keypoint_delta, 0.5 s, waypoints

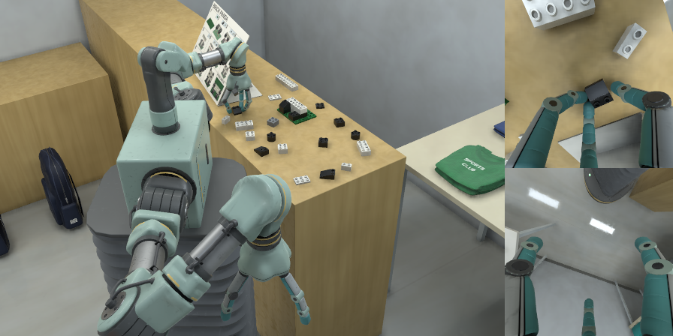R -14 802 679, 0 100 0, 91 0 41, 142, tips 0 -82 147, 71 41 147, -71 41 147. L -99 1080 1855, 0 100 0, -92 0 -40, 29, tips 0 45 146, 10 -6 146, -10 -6 146. Base. Camera 2048, -3 59 80, 100 5 0

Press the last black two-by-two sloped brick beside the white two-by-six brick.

R500500500500500500500500500 L500500500520500509480500492t500482497i485509490m515509490 B500500500
